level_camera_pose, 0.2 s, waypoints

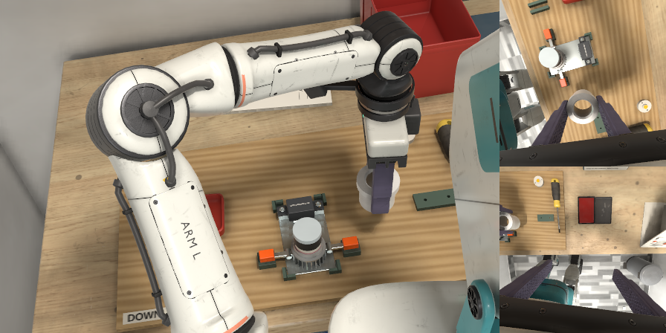R 368 608 494, 0 100 0, 100 0 -6, 128. L 101 767 584, 0 100 0, 2 0 100, 58. Camera 871, -8 77 64, 99 11 0
R592652373500600500600500494128 L525692396500600500502500600058

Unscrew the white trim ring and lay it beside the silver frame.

L525698396500600500503500600048
